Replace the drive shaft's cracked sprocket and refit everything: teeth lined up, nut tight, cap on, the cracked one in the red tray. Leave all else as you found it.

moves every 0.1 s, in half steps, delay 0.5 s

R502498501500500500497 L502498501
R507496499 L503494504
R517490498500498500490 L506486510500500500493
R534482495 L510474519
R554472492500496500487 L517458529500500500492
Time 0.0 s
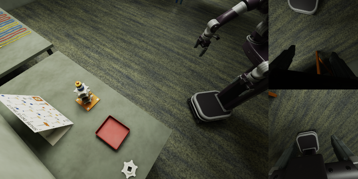C559 R642682457500600500485500599094e699585465 L692687367501600500515500401094e731572373

R569464489500494500500 L523444542
R582458486500492500487 L526434550502500501495
R589456485498492499500 L526434550
R592454485499492497490 L523440543500500500500
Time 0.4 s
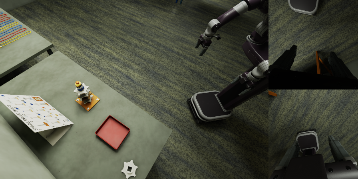C559 R644681457500600500484499599081e700584465 L692685368501600500515500401087e732571374

R583458487499492497500 L516454533500500500500
R574462489501492498497 L511470522
R557472491 L505484512
R538480493499498497500 L502492505500500500497
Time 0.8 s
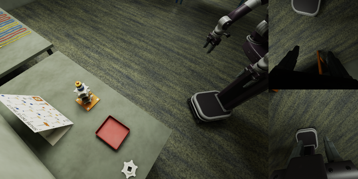C559 R659674455499600500479499598055e711574464 L697673377500600500515500401074e741565378

R521488495499498497500 L502498501
hold
R504498500
hold
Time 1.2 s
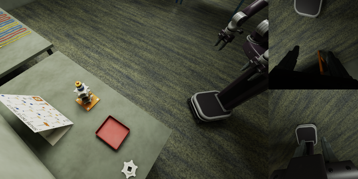C559 R676665452499600500474499597042e726565465 L700665383500600500515500401074e750561381

hold
hold
hold
hold
hold
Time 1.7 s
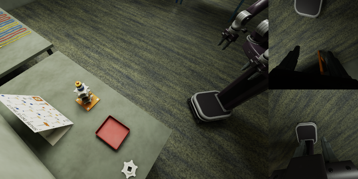C559 R679664451500600500473500596042e731562465 L700664384500600500515500401071e751560381

R504496500 L504496502
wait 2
L503500499
hold
B501499500
B504498502
B507496504
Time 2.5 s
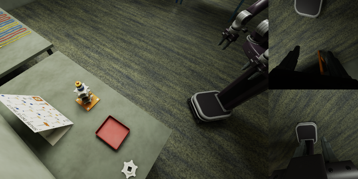C559 R680663451500600500473500596042e731562465 L700664384500600500515500401071e751560381

B511493505
B515491507
B519489509
B523486510
B526484512
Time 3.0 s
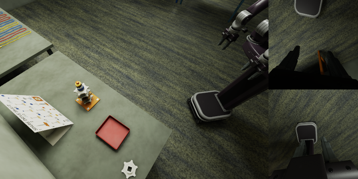C559 R679663451500600500473500596042e730562466 L700664384500600500515500401071e751560381

B530482514
R499500502 B533481515
B536479517
B539477518
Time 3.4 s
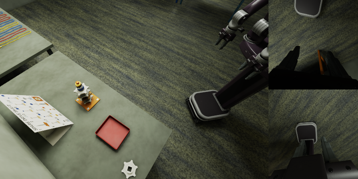C559 R672663452500600500471500596042e723562467 L694664385500600500517500401071e745560383

B543475520
B546473521
B549471522
B551470523
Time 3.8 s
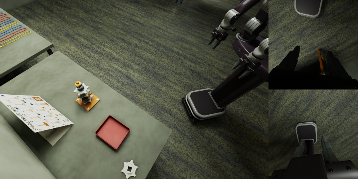C559 R658663453500600500467500594042e708562470 L683664387500600500521500402071e734560387

B553469525
B556468526
B558466527
B560465527
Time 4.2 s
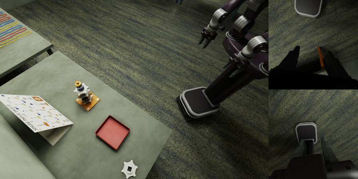C559 R638663453500600500462500592042e687562473 L666664388500600500527500404071e717560392

B562465528
B563464529
B564463530
B565462530
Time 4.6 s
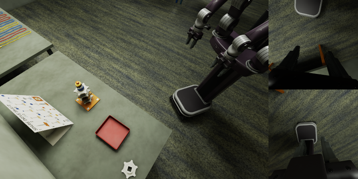C559 R612663452500600500455500589042e660562475 L645664389500600499533500406071e695560397

L502498501 B567462530
B567462531
B567461531
B568461531
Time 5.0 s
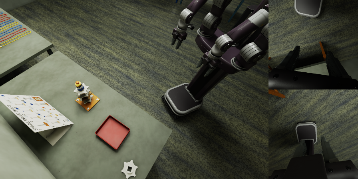C559 R582663448500600500448500585042e628562476 L620664389500600499541500409071e670560400

B568461531
B567462531
B567462531
L503498499502500501500 B566462530
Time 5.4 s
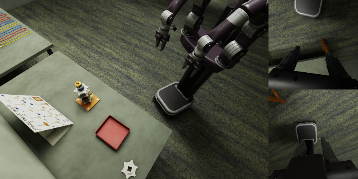C559 R555663443500600500442500581042e594562473 L597664386500600499548500412071e643560401

B565462530
B564463529
B563464529
B561465528
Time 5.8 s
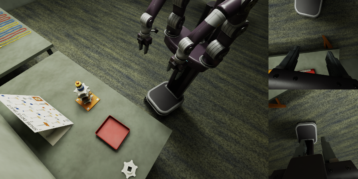C559 R520664432500600500433500575042e560562467 L568664380500600499557500418071e615560400

B559466528
B558467527
B556468525
B553469524
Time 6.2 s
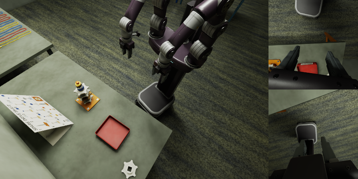C559 R490664420500600500427500568042e527562458 L543664372500600500564500423071e588560396

B550470523
B548472522
B545474521
B542476519
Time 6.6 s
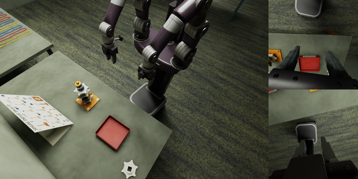C559 R465664406500600500422500562042e499562447 L521664363500600500570500429071e564560391

B539477518
B536479517
B532481515
B528483513
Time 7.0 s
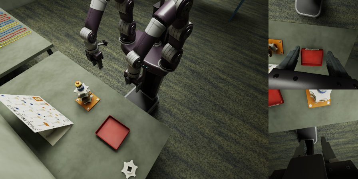C559 R444664393500600500418500557042e474562437 L502664354500600500575500434071e544560385

B525485512
B522487510
B518489508
B514491506
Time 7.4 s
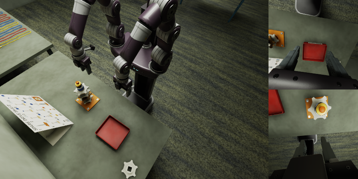C559 R430664383500600500415500553042e456562427 L490664347500600500578500437071e529560379

B510494505
B507496503
hold
hold
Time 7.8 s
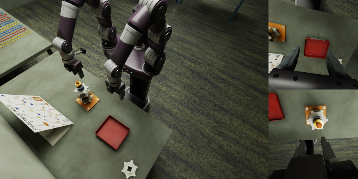C559 R418664374500600500413500549042e445562420 L480664340500600500581500441071e519560375

hold
R500506504500502500500
R495518506500504500500
R490534511500506500500
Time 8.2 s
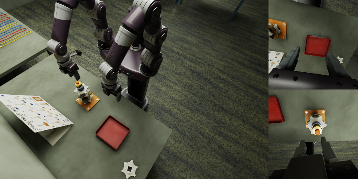C559 R414664370500600500412500548042e440562417 L476664338500600500581500442071e515560373

R489542517500506500500
R492538516499506502500
R494524511499504502500
R499510506
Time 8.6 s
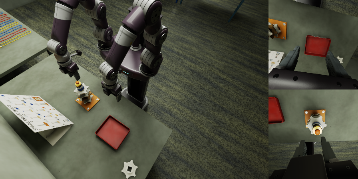C559 R414664371500600500412500548042e439562417 L477664338500600500581500442071e514560373

hold
hold
R500512500
R498524499500502500500
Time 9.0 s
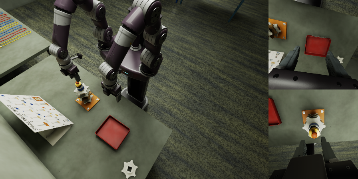C559 R411672373500600500415500552042e436565414 L476664337500600500581500442071e514560373

R500532500
R500530500
R500522500
R500512500
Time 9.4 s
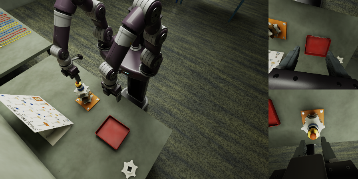C559 R411674373500600500415500552042e436565413 L476664338500600500581500442071e514560373

R502506501
R501504503
R501504503
hold
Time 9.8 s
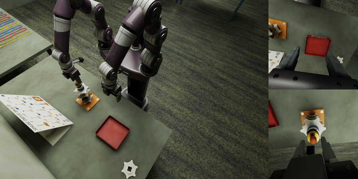C559 R411680373500600500415500553042e433568410 L476664338500600500581500442071e514560373

R502500501
R502498501500500500460
R502498501500500500460
R501498503500500500466
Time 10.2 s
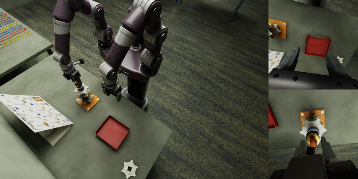C559 R411682373500600500415500553042e433569408 L476664338500600500581500442071e514560373

hold
R501498503
R501490503
R501480503
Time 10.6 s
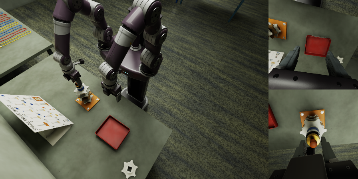C559 R411682373500600500415500553042e432570408 L476664338500600500581500442071e514560373

R501470503
R503462504
R504468502
R500472500
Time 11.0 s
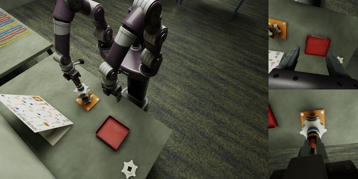C559 R411682373500600500415500553019e432570408 L476664337500600500581500442071e514560373

R500482500
hold
R502498501
hold
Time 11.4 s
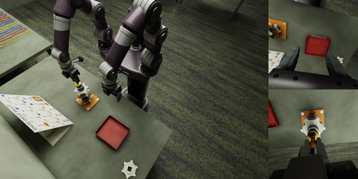C559 R411677373500600500415500553019e434567411 L477664338500600500581500442071e514560373

R499498502
R492498511499502502500
R479498523499508502500
R458498541500514500500
R440502559500520500500
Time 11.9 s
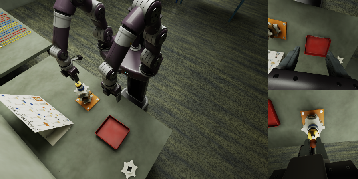C559 R411674373500600500415500553019e435566413 L476664338500600500581500442071e514560373

R431518568500528500500
R431540568502532501500
R445570555502532501500
R464594538501532503500
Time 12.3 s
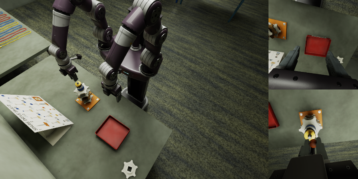C559 R407674376500600500417500556019e435566414 L476664337500600500581500442071e514560373

R478608525501530503500
R484612519501530503500
R485612517501528503500
R486612518499528502500
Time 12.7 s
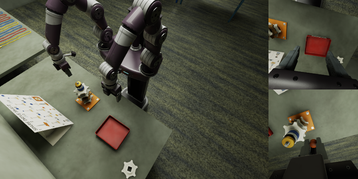C559 R393680389501600499430501572019e426567418 L476664338499600500581500442071e514560373

R486612518499528502500
R487612516499528502500
R487608516499528502500
R488604514499526502500
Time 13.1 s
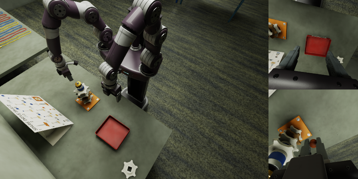C559 R388700393501600500446500584019e412580412 L476664338500600500581500442071e514560373

R493588510501518503500
R499572506501510503500
R501552503499504502500
R502534501
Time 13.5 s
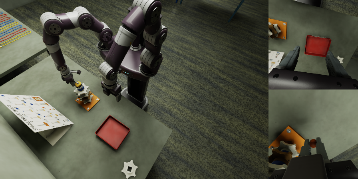C559 R385723396501600500464500593019e400599407 L476664338500600500581500442071e514560373

R502520501
R502512501
R504506502
R502504501
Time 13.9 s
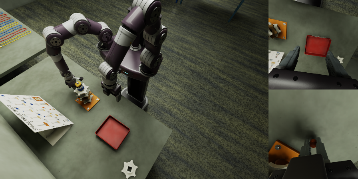C559 R382743398500600501477500597019e393617405 L476664338500600500581500442071e514560373

hold
hold
R502502501500500500516
R502498501500500500525
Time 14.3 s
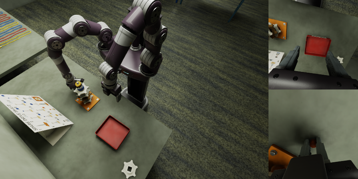C559 R382748399500600500477500597019e392622405 L476664338500600500581500442071e514560373

R502484501
R503466499499500502514
R505444498500506500500
R506422497500512500500
R511402492500522500500
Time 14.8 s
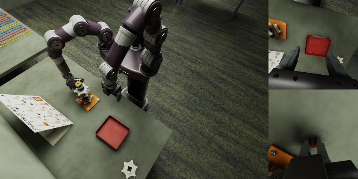C559 R382748399500600500477500597035e392623405 L476664338500600500581500442071e514560373

R515392488500530500500
R519388485501536498500
R519388485501538498500
R519388485501536498500
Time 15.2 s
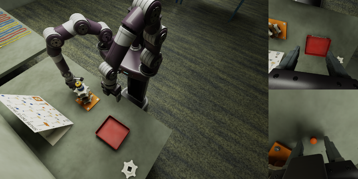C559 R383742398500600500479500598058e394616405 L476664338500600500581500442071e514560373

R517388484500536500500
R517388484500538500500
R519388485501538498500
R523392482501536498500
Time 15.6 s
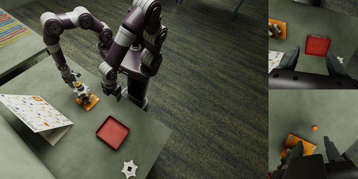C559 R385724396499600499495500600058e401597407 L476664338500600500581500442071e514560373

R527402478501536498500
R540422467501538498500
R553444455499538497500
R566470442499536497500
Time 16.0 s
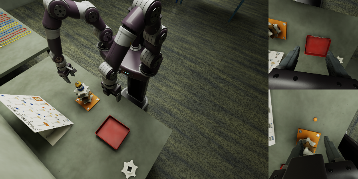C559 R389698393499600499525501597058e414578412 L476664338500600500581500442071e514560373

R573490434501534498500
R564512443500528500500
R545530461498520499500
R525544479498510499500
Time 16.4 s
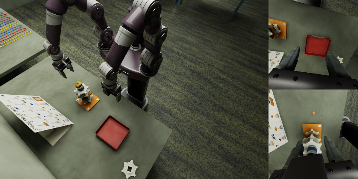C559 R394678388499600500550501587058e427567418 L476664338500600500581500442071e514560373

R510550494
R502540501
R501528503
R504516502
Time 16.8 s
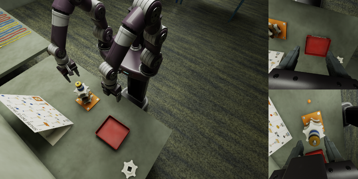C559 R408675376499600500569501572058e434566414 L476664338500600500581500442071e514560373

R504508502500502500500
R502504501
hold
hold
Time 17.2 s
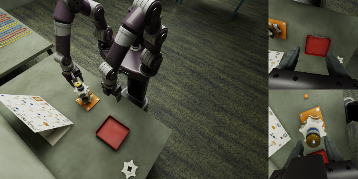C559 R411685373499600500572500569058e432571407 L476664338500600500581500442071e514560373

hold
R501500503500500500460
R501500503500500500460
R502498501500500500460
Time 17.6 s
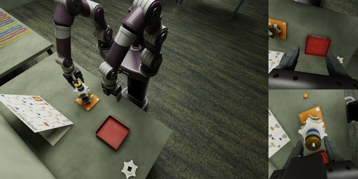C559 R411687373499600500573500568058e431572406 L477664338500600500581500442071e514560373

R502498501500500500490
R502498501500500500490
R502498501500500500490
hold
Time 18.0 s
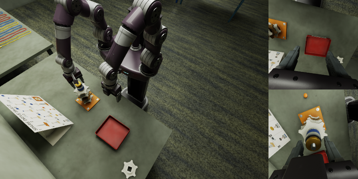C559 R411687373499600500573500569058e431572405 L476664338500600500581500442071e514560373

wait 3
R502498501500456500500
R502496501500412500500
R502496501500392500500
R502496501500392500500
R502496501500392500500
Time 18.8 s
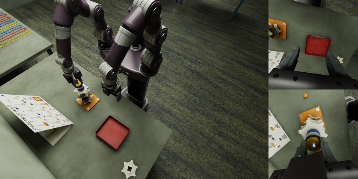C559 R411688373499600500573500568037e431573405 L476664338500600500581500442071e514560373

R502496501500392500500
R502496501500392500500
R503496504501392498500
R503494504501392498500
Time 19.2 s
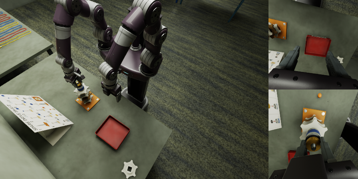C559 R411688373499600500521500598037e431572405 L476664338500600500581500442071e514560373

R503494504500392500500
R501494503500392500500
R501494503500392500500
R501494503500392500500
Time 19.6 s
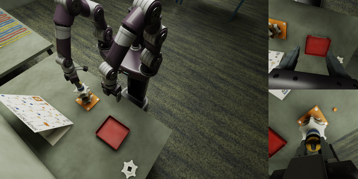C559 R411688373499600500445500584037e431572406 L476664338500600500581500442071e514560373

R501494503500392500500
R501494503500392500500
R501492503500392500500
R501492503500392500500
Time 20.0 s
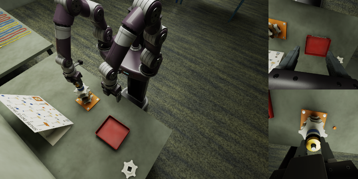C559 R411688373499600500402499520037e431572406 L476664337500600500581500442071e514560373

R501492503500392500500
R501492503500392500500
R501492503500392500500
R501492503500392500500
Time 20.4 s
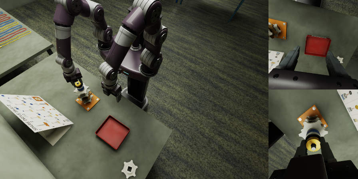C559 R411687373499600500417499445037e431572406 L476664337500600500581500442071e514560373

R501492503500392500500
R501490503500392500500
R501490503500400500500
R499490502499436502500
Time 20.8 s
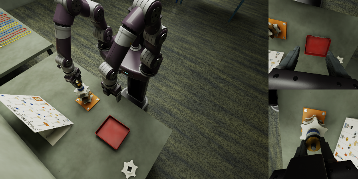C559 R411687373500600500471500404037e431572406 L476664337500600500581500442071e514560373

R499490502499476502500
hold
R502490501500500500500
hold
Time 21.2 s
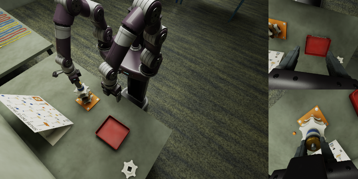C559 R411687373500600500548500412037e431572406 L476664337500600500581500442071e514560373

hold
R502490501500500500512 L504498502500542500500
L504498502500586500500
R501492503 L502498501498604499500
